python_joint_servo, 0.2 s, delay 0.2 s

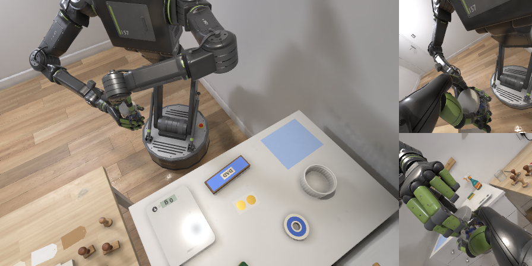R joints 48 39 -87 110 -123 -6 -96, 368 85 138, -34 94 -7, 94 33 -3, 34, tips 17 27 123, 19 91 128, 4 61 124, -12 75 121, -30 80 109. L joints 101 34 -103 100 -47 66 114, 381 52 190, -3 3 -100, 53 85 1, 54, tips 15 -12 124, 24 -80 125, 7 -81 125, -10 -43 56, -22 -41 51. Torso joints 437. Camera 791 466 799, -50 -17 -85, -25 97 -5
right.servo_j([0.846, 0.680, -1.511, 1.912, -2.146, -0.108, -1.683])
right.gripper.move(0.034)
right.move_thumb(0.017, 0.027, 0.123)
right.move_index(0.019, 0.091, 0.128)
right.move_middle(0.004, 0.061, 0.124)
right.move_ring(-0.012, 0.075, 0.121)
right.move_little(-0.030, 0.080, 0.109)
left.servo_j([1.769, 0.594, -1.800, 1.750, -0.829, 1.152, 1.985])
left.gripper.move(0.054)
left.move_thumb(0.015, -0.012, 0.124)
left.move_index(0.024, -0.080, 0.125)
left.move_middle(0.007, -0.081, 0.125)
left.move_ring(-0.010, -0.043, 0.056)
left.move_little(-0.022, -0.041, 0.051)
torso.move(0.437)

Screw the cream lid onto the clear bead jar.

right.servo_j([0.853, 0.679, -1.513, 1.914, -2.145, -0.101, -1.682])
right.gripper.move(0.019)
right.move_thumb(0.019, 0.044, 0.119)
right.move_index(0.019, 0.085, 0.129)
right.move_middle(0.005, 0.057, 0.123)
right.move_ring(-0.012, 0.074, 0.121)
right.move_little(-0.030, 0.079, 0.109)
left.servo_j([1.712, 0.454, -1.745, 1.578, -0.790, 1.450, 1.621])
left.gripper.move(0.039)
left.move_thumb(0.018, -0.054, 0.112)
left.move_index(0.021, -0.058, 0.121)
left.move_middle(0.007, -0.061, 0.120)
left.move_ring(-0.011, -0.042, 0.056)
